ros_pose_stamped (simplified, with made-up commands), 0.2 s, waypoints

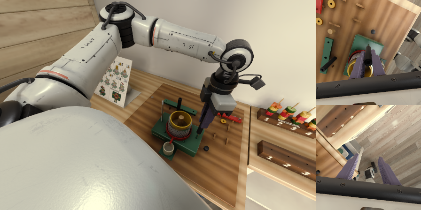R 490 -279 205, 0 0 -100, -50 -87 0, 60. L 444 129 183, 0 0 -100, -71 -70 0, 18. Base. Head 46 45. Camera 126 59 550, 49 51 -71, 72 -69 0
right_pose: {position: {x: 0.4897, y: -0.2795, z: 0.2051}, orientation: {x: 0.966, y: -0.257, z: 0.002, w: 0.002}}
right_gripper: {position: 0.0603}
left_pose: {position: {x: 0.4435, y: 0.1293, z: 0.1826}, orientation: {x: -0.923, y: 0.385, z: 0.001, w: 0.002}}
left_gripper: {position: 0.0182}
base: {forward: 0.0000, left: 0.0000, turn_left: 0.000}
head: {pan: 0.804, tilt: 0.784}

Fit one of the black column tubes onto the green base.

right_pose: {position: {x: 0.4900, y: -0.2788, z: 0.2053}, orientation: {x: 0.967, y: -0.255, z: 0.001, w: 0.002}}
left_pose: {position: {x: 0.4435, y: 0.1293, z: 0.1495}, orientation: {x: -0.925, y: 0.381, z: 0.001, w: 0.001}}
left_gripper: {position: 0.0076}
head: {pan: 0.802, tilt: 0.767}
